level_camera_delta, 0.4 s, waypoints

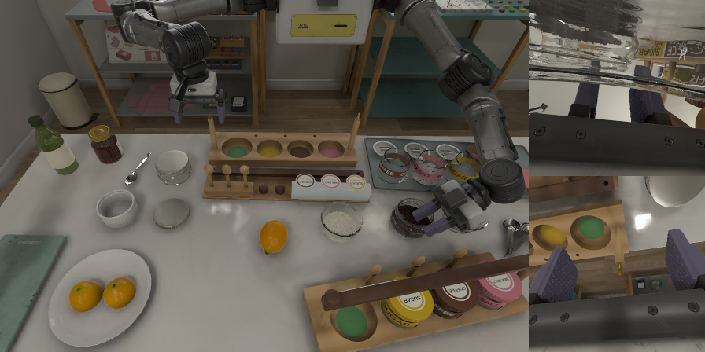R -158 453 616, 0 100 0, -100 0 1, 94. L 359 586 392, -79 57 -21, 25 0 -97, 32. Base. Camera 646, 0 74 68, 100 1 0

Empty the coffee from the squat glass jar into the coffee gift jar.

R500500500 L500500500500500500468 B500500500
